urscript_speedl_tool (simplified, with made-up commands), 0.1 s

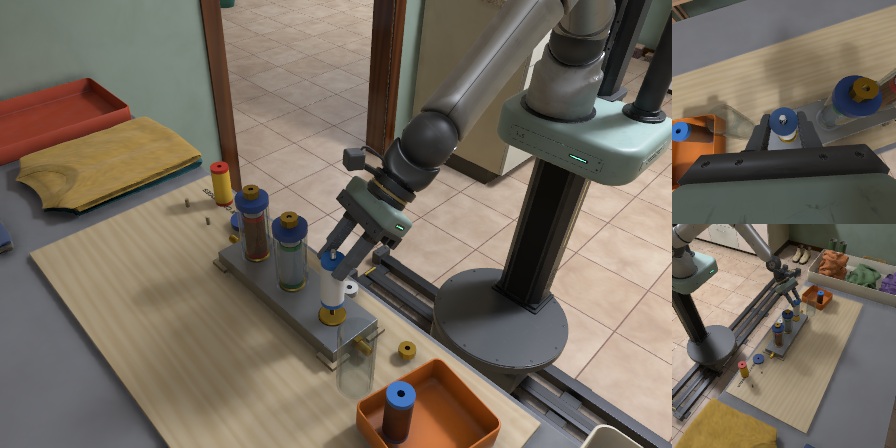R 4 531 570, -59 74 -33, -48 1 88, 36. Base. Camera 688, 1 63 78, 100 -1 0

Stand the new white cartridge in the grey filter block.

speedl(in_tool([-0.048, 0.000, 0.055, 0.00, 0.00, 0.00]), a=5)
rq_move(192)
set_base([0.000, 0.000, 0.00])
